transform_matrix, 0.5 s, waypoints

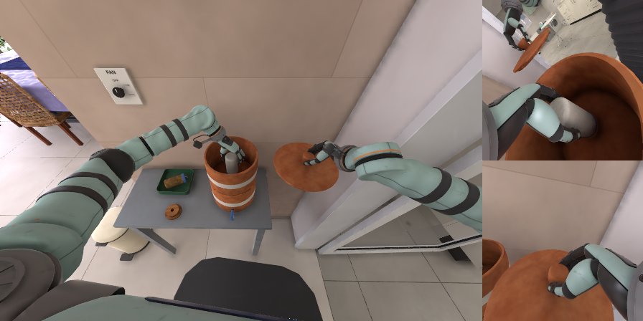R 458 -163 372, 18 54 -82, 95 -32 0, 27, tips 13 19 105, 17 60 105, 3 57 105. L 510 99 264, -1 2 -100, 11 99 1, 49, tips 12 -8 105, 18 -70 105, 3 -69 105. Base. Head 7 47. Camera 93 8 758, 65 8 -76, 12 -99 -1
right matrix: 0.264 0.947 0.181 0.458 0.777 -0.321 0.542 -0.163 0.572 -0.003 -0.821 0.372; gripper: 0.027; thumb: 0.013 0.019 0.105; index: 0.017 0.060 0.105; middle: 0.003 0.057 0.105
left matrix: -0.994 0.110 -0.012 0.510 0.110 0.994 0.016 0.099 0.013 0.014 -1.000 0.264; gripper: 0.049; thumb: 0.012 -0.008 0.105; index: 0.018 -0.070 0.105; middle: 0.003 -0.069 0.105
base: 0.000 0.000 0.000
head: 0.122 0.821

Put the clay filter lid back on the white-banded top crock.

right matrix: 0.264 0.947 0.183 0.457 0.777 -0.321 0.541 -0.162 0.571 -0.001 -0.821 0.375; gripper: 0.013; thumb: 0.016 0.042 0.097; index: 0.017 0.047 0.102; middle: 0.004 0.048 0.102
left matrix: -0.564 -0.826 -0.009 0.509 -0.826 0.564 0.001 0.101 0.004 0.008 -1.000 0.264; gripper: 0.058; thumb: 0.013 -0.004 0.104; index: 0.018 -0.074 0.105; middle: 0.003 -0.075 0.105
